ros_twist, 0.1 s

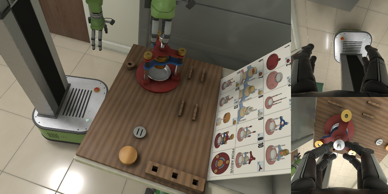R 535 -216 1066, 0 0 -100, 12 -99 0, 25, tips 18 -21 147, 18 20 147, -18 16 146, -18 -17 146. L 209 161 696, 0 0 -100, 0 -100 0, 126, tips 18 74 147, 18 -74 147, -18 -74 147, -18 74 147. Base. Camera 536 -793 1526, -2 58 -81, 99 12 6

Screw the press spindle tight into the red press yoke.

right_twist: {linear: {x: 0.003, y: 0.038, z: 0.009}, angular: {x: 0.00, y: 0.00, z: -2.07}}
right_gripper: {position: 0.007}
right_thumb: {thumb_x: 0.000, thumb_y: 0.060, thumb_z: -0.042}
right_index: {index_x: 0.000, index_y: -0.084, index_z: -0.063}
right_middle: {middle_x: 0.000, middle_y: -0.067, middle_z: -0.058}
right_ring: {ring_x: 0.000, ring_y: 0.076, ring_z: -0.056}
left_twist: {linear: {x: 0.000, y: 0.000, z: 0.000}, angular: {x: 0.00, y: 0.00, z: 0.00}}
left_gripper: {position: 0.126}
left_thumb: {thumb_x: 0.000, thumb_y: 0.000, thumb_z: 0.000}
left_index: {index_x: 0.000, index_y: 0.000, index_z: 0.000}
left_middle: {middle_x: 0.000, middle_y: 0.000, middle_z: 0.000}
left_ring: {ring_x: 0.000, ring_y: 0.000, ring_z: 0.000}
cmd_vel: {linear: {x: 0.000, y: 0.000}, angular: {z: 0.00}}
